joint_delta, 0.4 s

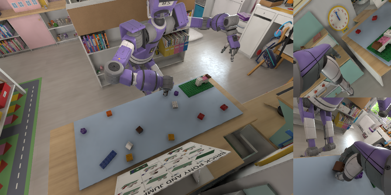R joints 119 63 -106 116 118 -63 -81, 365 -168 28, 0 0 -100, -52 85 0, 37, tips 15 20 124, 24 72 125, 7 73 125, -10 40 66. L joints 65 69 -15 115 77 -77 5, 500 311 162, 0 0 -100, -90 43 0, 71, tips 15 12 123, 15 -104 124, 6 -44 74, -10 -41 66. Torso joints 323. Base. Camera 789 -665 753, -51 38 -77, 65 76 -5

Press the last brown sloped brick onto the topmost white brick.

R499500500500498502499487t500507500i500493500m500494500r500500500 L500500500500500500500501t500500500i500498500m500500500r500500500 B500500500
